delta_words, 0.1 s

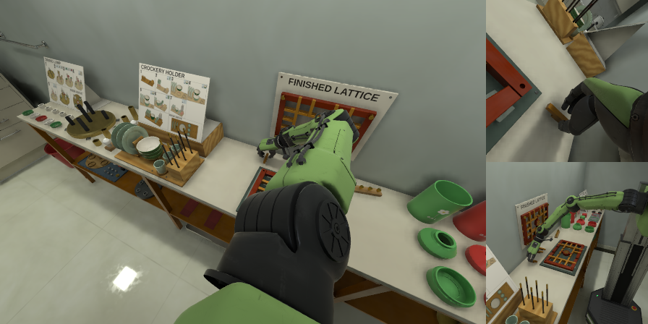R 122 671 650, 10 96 28, -94 0 35, 22, tips 15 28 125, 23 66 125, 6 66 125, -10 40 66. Base. Head -65 48. Camera 705, 0 74 67, 100 0 0

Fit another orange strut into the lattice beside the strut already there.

R down 15 away 1 tipaway 0 open 1t500500500i500500501m500500501r500499500 B500500500 E501500
